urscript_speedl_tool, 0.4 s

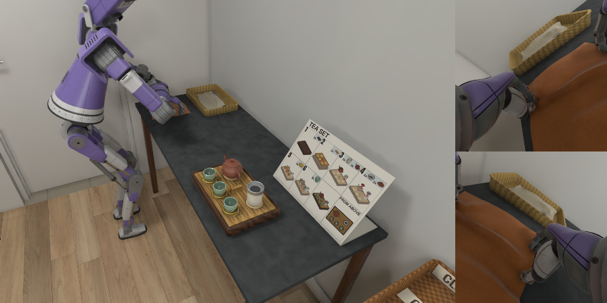R -291 861 1570, 1 100 1, 90 -1 44, 54, tips 15 12 124, 21 81 125, 4 81 125, -13 81 122. L -385 861 1761, 4 100 1, -89 4 -45, 0, tips 15 -49 121, 23 -58 127, 4 -53 125, -13 -49 122. Base. Camera 1636, 2 59 81, 100 -3 0

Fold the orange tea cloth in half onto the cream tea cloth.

speedl(in_tool([0.000, 0.000, 0.000, 0.00, 0.00, 0.00]), a=5) # right
rq_move(175) # right
set_thumb([0.000, 0.016, 0.000]) # right
set_index([0.000, -0.016, 0.000]) # right
set_middle([0.000, -0.016, 0.001]) # right
set_ring([0.000, -0.015, 0.000]) # right
speedl(in_tool([0.000, 0.000, 0.000, 0.00, 0.00, 0.00]), a=5) # left
rq_move(255) # left
set_thumb([0.000, 0.000, 0.000]) # left
set_index([0.000, 0.000, 0.000]) # left
set_middle([0.000, 0.000, 0.000]) # left
set_ring([0.000, 0.000, 0.000]) # left
set_base([0.000, 0.000, 0.000])
